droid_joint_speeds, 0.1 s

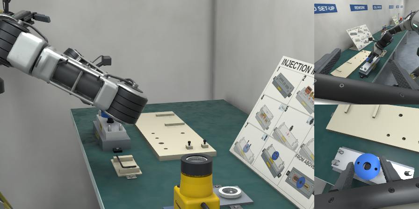R joints 57 31 -80 136 -156 98 77, 376 -43 91, 62 16 -76, 25 -97 0, 55. L joints -13 39 60 128 -41 90 -58, 253 289 318, 34 -94 -7, -89 -29 -35, 110. Torso joints 376. Base. Camera -229 -1406 471, 48 85 -24, 87 -49 0

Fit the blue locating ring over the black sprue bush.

[-0.04, 0.01, -0.04, -0.03, -0.07, -0.05, 0.00, 0.59, 0.00, 0.00, 0.00, 0.00, 0.00, 0.00, 0.00, 0.00, 0.000, 0.000, 0.000, 0.00]
